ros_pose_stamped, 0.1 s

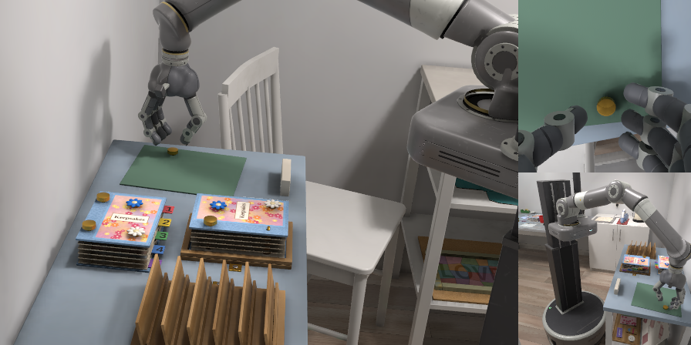R 762 111 60, -1 0 -100, 95 32 -1, 36, tips 0 -31 176, 30 28 178, 0 28 178, -30 28 178. Base. Camera -428 1441 866, 51 -73 -45, -79 -60 7
pose: {position: {x: 0.7619, y: 0.1109, z: 0.0602}, orientation: {x: -0.582, y: -0.813, z: 0.003, w: 0.003}}
gripper: {position: 0.0357}
thumb: {thumb_x: 0.0000, thumb_y: -0.0308, thumb_z: 0.1756}
index: {index_x: 0.0303, index_y: 0.0282, index_z: 0.1781}
middle: {middle_x: 0.0000, middle_y: 0.0282, middle_z: 0.1780}
ring: {ring_x: -0.0303, ring_y: 0.0279, ring_z: 0.1783}
base: {forward: 0.0000, left: 0.0000, turn_left: 0.000}

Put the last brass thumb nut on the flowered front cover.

pose: {position: {x: 0.7666, y: 0.1070, z: 0.0591}, orientation: {x: -0.562, y: -0.827, z: 0.000, w: 0.001}}
gripper: {position: 0.0356}
thumb: {thumb_x: 0.0000, thumb_y: -0.0309, thumb_z: 0.1755}
index: {index_x: 0.0303, index_y: 0.0279, index_z: 0.1781}
middle: {middle_x: 0.0000, middle_y: 0.0281, middle_z: 0.1781}
ring: {ring_x: -0.0303, ring_y: 0.0275, ring_z: 0.1783}
base: {forward: 0.0002, left: 0.0000, turn_left: 0.000}
